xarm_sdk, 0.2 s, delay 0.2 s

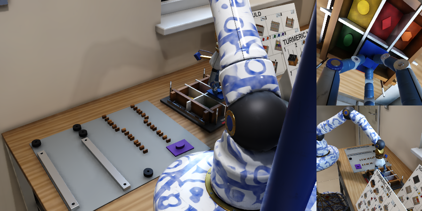R 396 -422 86, 1 1 -100, -13 -99 -1, 21, tips 0 -18 146, 15 9 147, -17 9 146. Base. Camera -131 470 662, 57 -62 -54, -73 -68 1
arm.set_servo_cartesian([395.8, -421.6, 86.5, -179.6, -0.3, -7.3])
arm.set_gripper_position(123)
arm.move_thumb(0.0, -17.7, 145.8)
arm.move_index(15.2, 9.2, 146.6)
arm.move_middle(-17.1, 9.3, 146.4)
base.move(0.0, 0.0, 0.0)

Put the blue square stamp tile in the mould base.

arm.set_servo_cartesian([396.4, -422.3, 81.2, -179.2, 0.0, -6.1])
arm.set_gripper_position(35)
arm.move_thumb(0.0, -11.2, 143.0)
arm.move_index(3.4, 4.8, 141.4)
arm.move_middle(-5.5, 3.7, 140.8)
